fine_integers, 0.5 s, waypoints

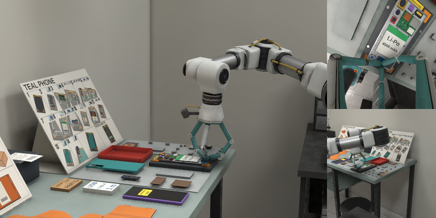R 487 -145 -1, 7 -4 -100, -1 -100 4, 4, tips 0 -7 167, 7 4 167, -8 5 168. Base. Camera 153 1343 476, 30 -93 -19, -95 -30 0
48686,-14528,-150,30976,-168,1117,356,0,-720,16699,679,393,16747,-805,504,16757,0,0,0

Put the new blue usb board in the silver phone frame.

48279,-14090,-358,30975,-112,1055,0,0,-132,16368,-66,-17,16251,0,-4,16270,-11,12,-2
